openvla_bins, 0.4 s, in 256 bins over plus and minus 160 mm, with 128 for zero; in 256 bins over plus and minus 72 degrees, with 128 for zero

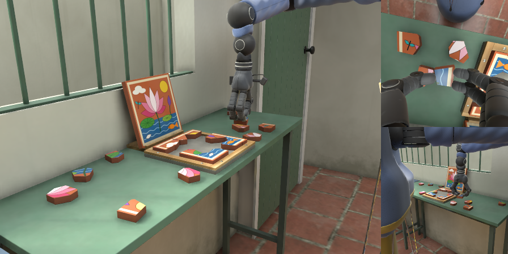R 188 -31 1236, 1 96 28, -46 26 -85, 33, tips 0 -29 159, 15 27 160, -15 26 160. Base. Camera 1189, -2 -96 -28

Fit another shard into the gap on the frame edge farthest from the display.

98 152 50 127 59 108 31 128 128 128 128 128 128 128 128 128 128 128 128
